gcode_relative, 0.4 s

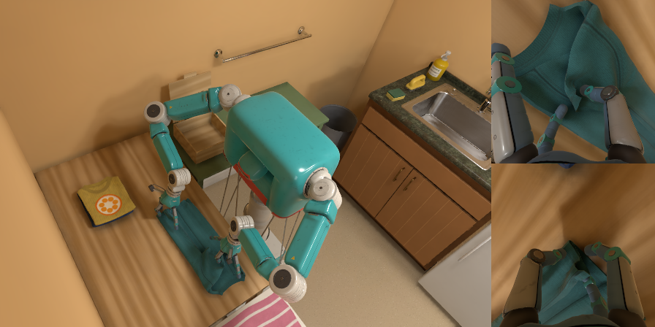R 416 -161 28, 33 0 -94, -94 3 -33, 29, tips 0 -23 123, 31 0 123, 0 20 123, -97 0 107. L 322 150 36, 27 1 -96, 96 0 27, 31, tips 0 23 123, 97 0 108, 0 -22 123, -97 0 107. Base. Camera 783 604 1374, -47 -46 -76, -80 59 14

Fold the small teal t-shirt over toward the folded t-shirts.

T1 G91 G1 X-15.5 Y0.3 Z0.9 A0.2 B8.7 C0.5 S29.3
T2 G91 G1 X-12.1 Y-0.4 Z1.9 A0.0 B4.9 C0.0 S31.0
